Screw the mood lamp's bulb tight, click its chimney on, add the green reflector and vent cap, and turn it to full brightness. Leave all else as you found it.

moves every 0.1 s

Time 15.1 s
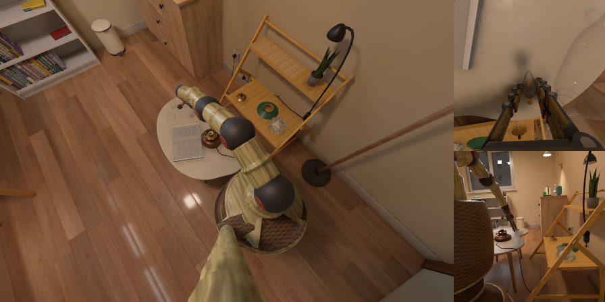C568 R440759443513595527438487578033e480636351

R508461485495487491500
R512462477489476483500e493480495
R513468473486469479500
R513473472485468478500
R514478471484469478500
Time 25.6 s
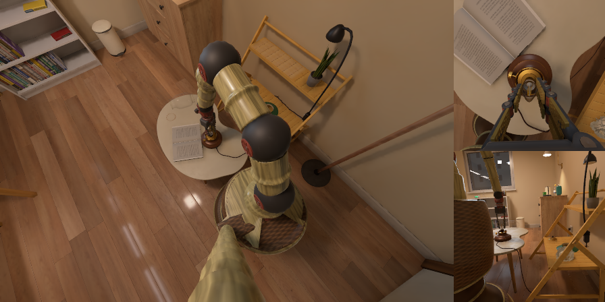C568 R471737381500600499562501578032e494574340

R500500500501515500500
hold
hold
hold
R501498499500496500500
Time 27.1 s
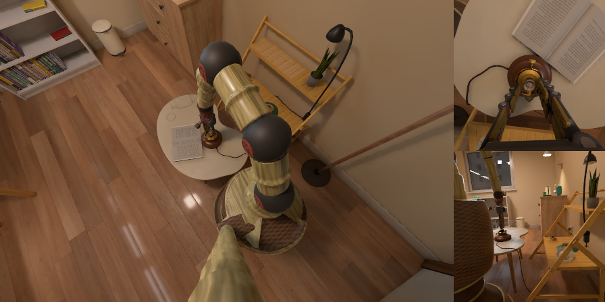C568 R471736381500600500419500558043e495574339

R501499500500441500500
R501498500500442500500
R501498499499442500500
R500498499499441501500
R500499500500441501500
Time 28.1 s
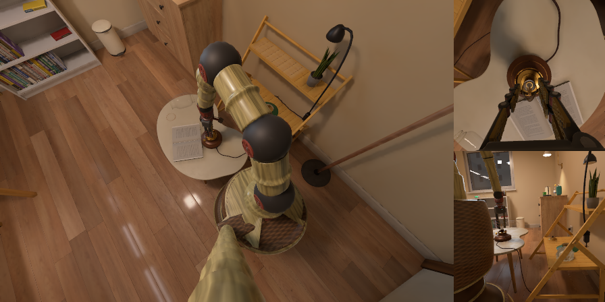C568 R471736381500600500488500401043e495574339

R500499499500441501500
R500498499500441501500
R500498500500441501500
R501498500500441501500
R501499500500441500500
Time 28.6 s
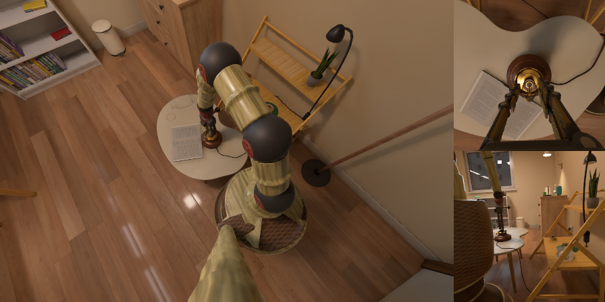C568 R471737381500600499580500440043e495574339

R501498500500445500500
R500498500500464501500
hold
hold
hold
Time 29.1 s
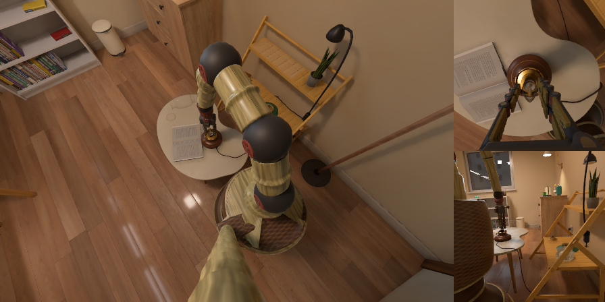C568 R471736381500600499599500488043e495574339

hold
hold
hold
R501498499500500500487
hold
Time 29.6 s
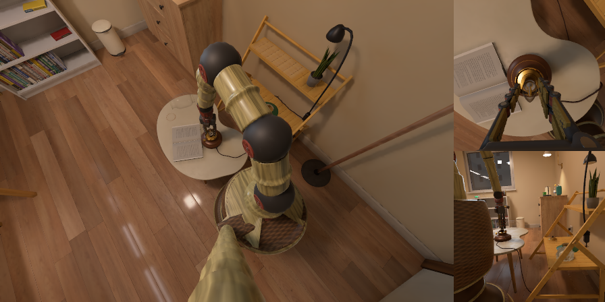C568 R471736381500600499599500488043e495574339

hold
R501499500
hold
hold
hold
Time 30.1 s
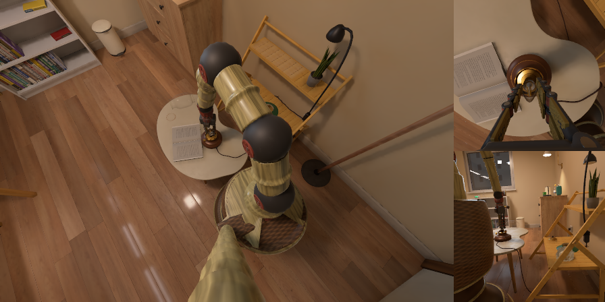C568 R471737381500600499599500488033e495574339

hold
R500498500500512500500
R500499500500534500496
R501500500500552499500
R501501500501558499500
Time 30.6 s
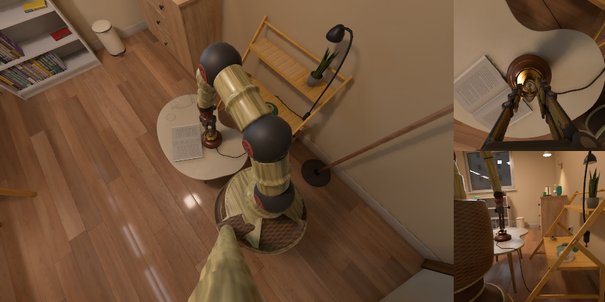C568 R471737381500600499586500449033e495574339

R501502500501559499500
R501502500500559499500
R501502500500559500500
R501501499500559499500
R501501499500559499500
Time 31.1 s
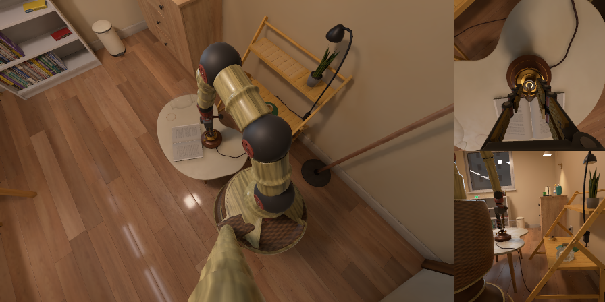C568 R471737381500600499500499400033e494575339

R501501499500559499500
R501501499501559500500
R501501499501559499500
R501501500500559499500
R501501500500559499500
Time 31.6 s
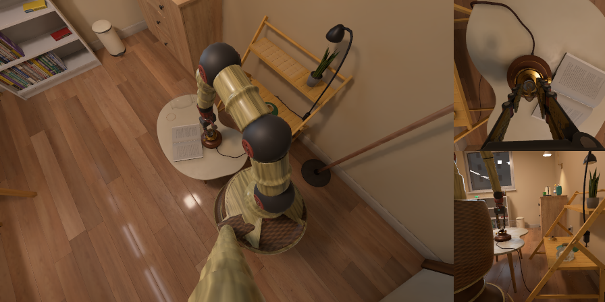C568 R471737381500600499414500449033e494575339

R501501499501559500500
R501501499501559499500
R501501499500559499500
R501501499500559499500
R501501499501559499500
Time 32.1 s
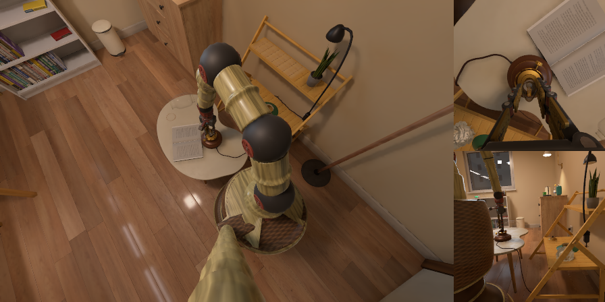C568 R471737381500600499412501548033e494575339

R501501499501559499500
R501501499500559500500
R501501499500559500500
R501501499500559499500
R500501499500558499500
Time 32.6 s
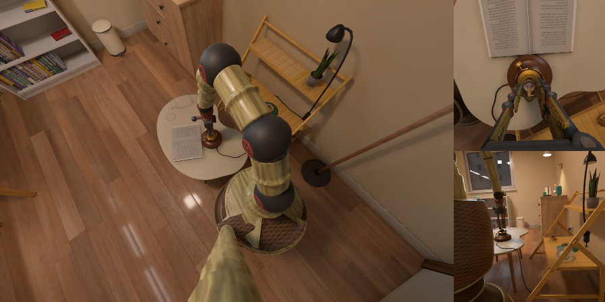C568 R471737381500600500497500600033e494575339

R500501499500559499500
R501501499500559500500
R501501499500548500496
R501500500500525500500
R501500499500508500496
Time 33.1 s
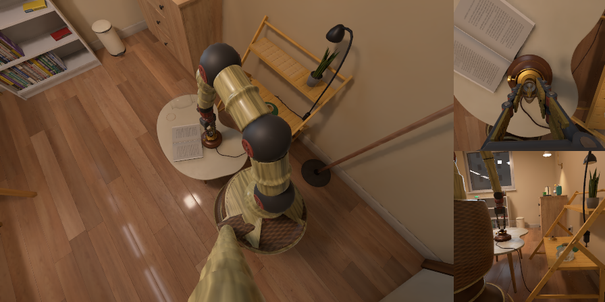C568 R471738381500600499571501570033e494575339

hold
hold
hold
hold
hold
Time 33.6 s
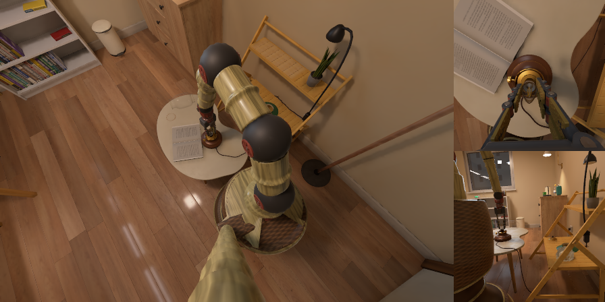C568 R471738381500600500572500569032e494575339

R501500499500500500510
hold
hold
hold
hold
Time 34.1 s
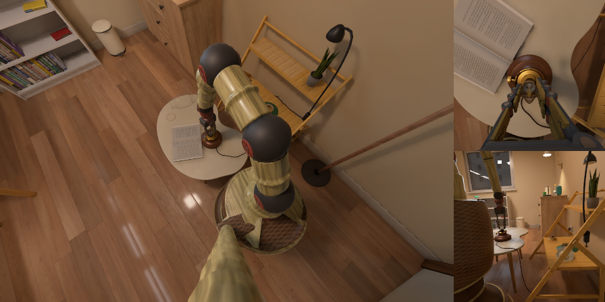C568 R471738381500600500572500569036e494575339

R501498499
hold
hold
R501492500500500500540
R501479500500500500540
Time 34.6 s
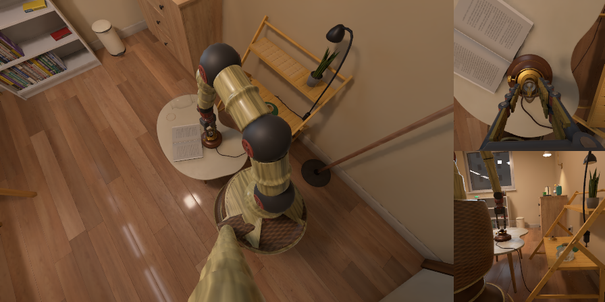C568 R471737380500600499572500569043e495575339

R500467500500499500540
R500460500501497500540
R494465505502494499540
R485474514503491498540
R473486525505487497540
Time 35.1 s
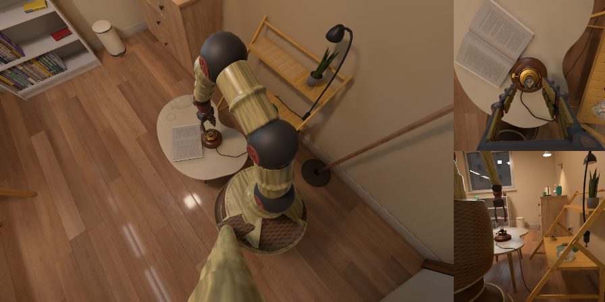C568 R468721383501600503567497574065e496564333

R462493536507482497540
R455498542509478496540
R452500545511475495540
R452503545513474494540
R452504546515473493500
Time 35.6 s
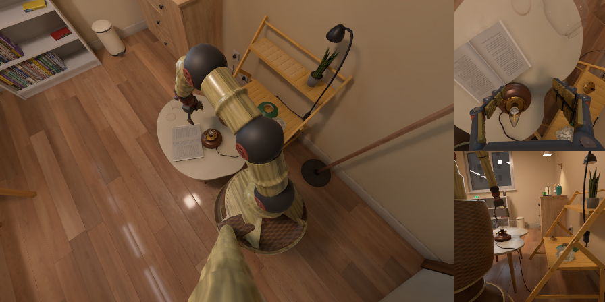C568 R446721404506598519533480592109e484574335

R452506546516474493500
R453507546517475493500
R455510547517477493500
R456512548517478493500
R461517548516481494500
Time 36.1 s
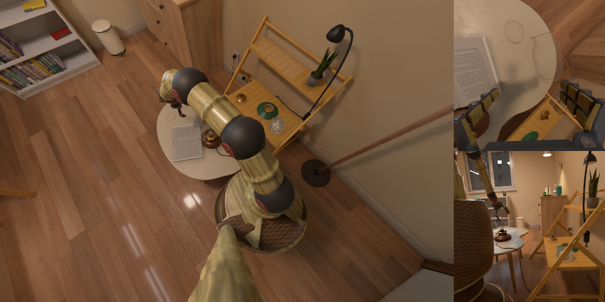C568 R423726428505588546489454588132e471594338

R468522545515484495500
R478523537511489497500
R488520527507494499500
R496512516
R501505506
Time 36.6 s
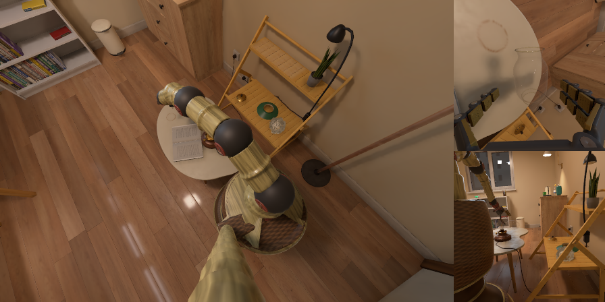C568 R412737444502581559471444578132e467615342

R501499502
hold
hold
hold
R501498499
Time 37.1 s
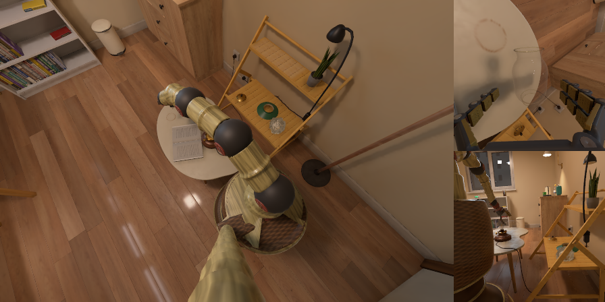C568 R412737445501580560472443577132e467616342

hold
hold
hold
R501509509
R501521519
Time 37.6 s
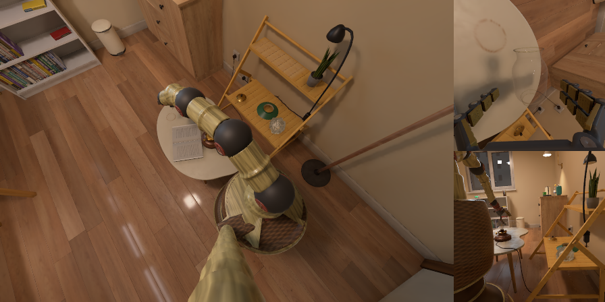C568 R412738446501580560472443577132e467618343

R502534527
R501535528500499501468
R501529523
R501520517
R500509509
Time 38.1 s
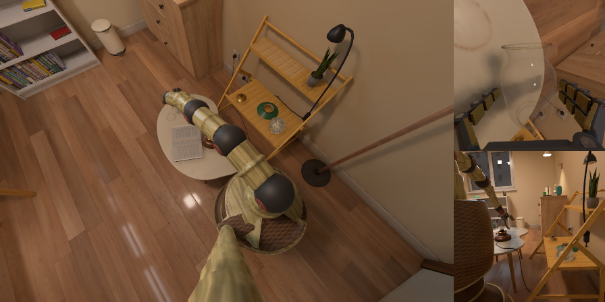C568 R412754458501581559472444578126e468641348

hold
hold
hold
hold
hold
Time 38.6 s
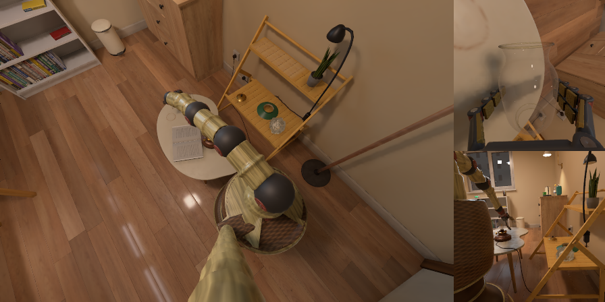C568 R412755459500580560472443577109e468643349

R504485496
R507472492499499501500
R511462485495497504500
R517461478491495507500
R519465476489494509500
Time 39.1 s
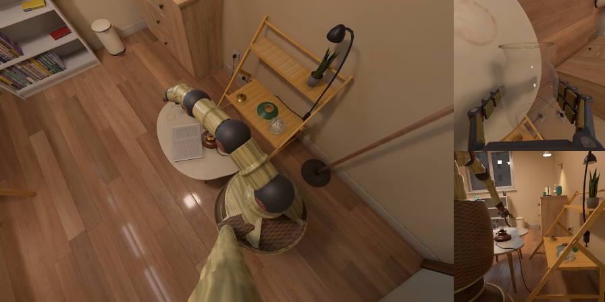C568 R416744454493583555471445579109e472622349

R517471478489495509500
R515479481490495507500
R513483482491495507500
R513482483491495507500
R513481482491495507500
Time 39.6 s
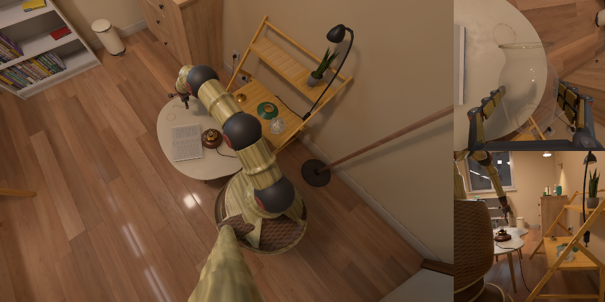C568 R423734444478589541470454584109e480600352

R513481482491495508500
R512482482491495508500
R513482482491494509500
R512482482491494509500
R514481480490493510500
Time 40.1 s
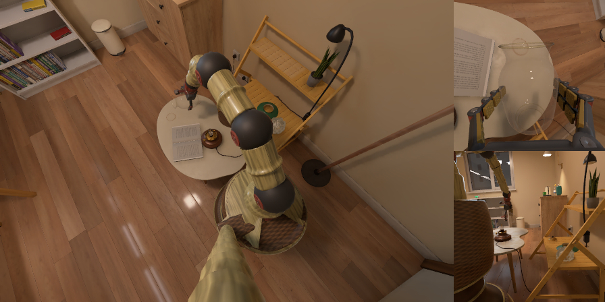C568 R429726435463590525468462587109e490590352

R521475471485490513500
R530468460479487518500
R535463453476485522500
R536462451475485523500
R537464451475484523500
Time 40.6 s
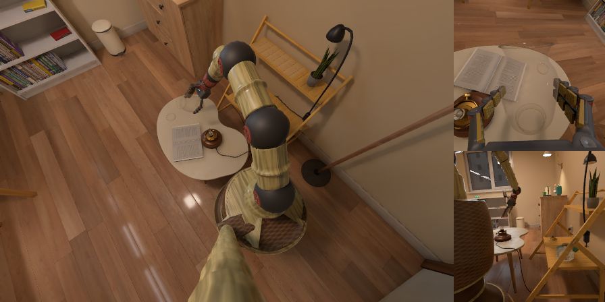C568 R443712416437577487458481589109e508584354

R538466450475484522500
R539468450475485521500
R540469449477486520500
R539474450479487518500
R537481453482488516500
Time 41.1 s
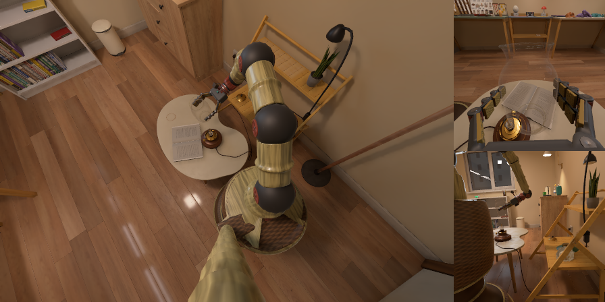C568 R462698390425540447441496581109e523589360

R528496464486490513500
R519511476489493509500
R509526488493496505500
R503536494
R500539497
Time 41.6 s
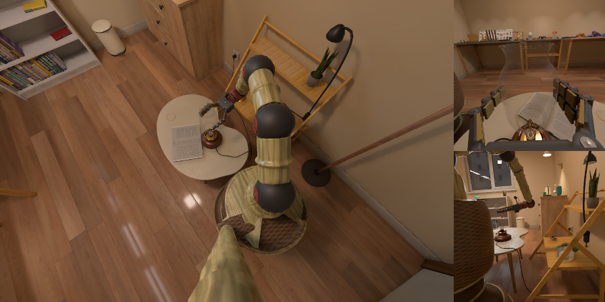C568 R470706379427520435433501575109e526605366

R500538498
R500533499
R500527499
R500515499
hold
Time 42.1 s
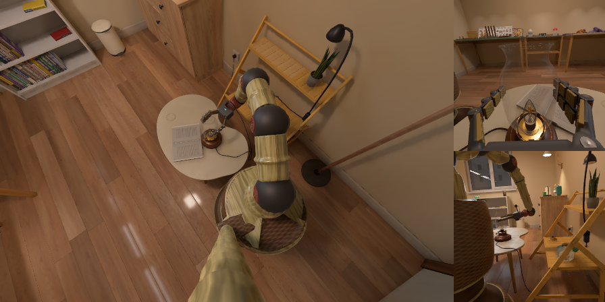C568 R470722379427520435433500575109e526619368

hold
hold
hold
hold
hold
